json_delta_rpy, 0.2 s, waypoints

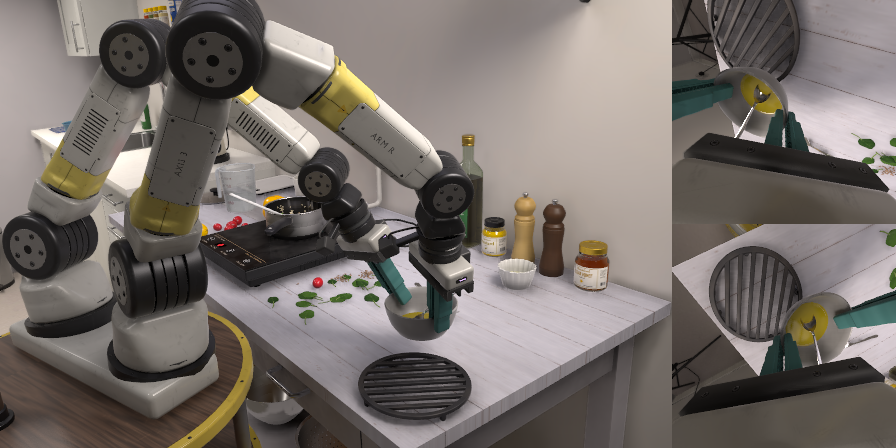R 363 -488 108, 25 15 -96, 47 85 25, 5. L 412 -386 110, 30 -35 -89, 35 91 -24, 7. Camera -419 -898 577, 75 58 -32, 60 -80 -6

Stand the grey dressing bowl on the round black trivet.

{"right": {"position": {"x": -40.4, "y": -13.1, "z": -3.1}, "rotation": {"roll": -0.4, "pitch": 0.3, "yaw": -1.0}, "grip": 0.00}, "left": {"position": {"x": -39.5, "y": -13.5, "z": -2.9}, "rotation": {"roll": 0.1, "pitch": 0.1, "yaw": -1.5}, "grip": 0.00}}
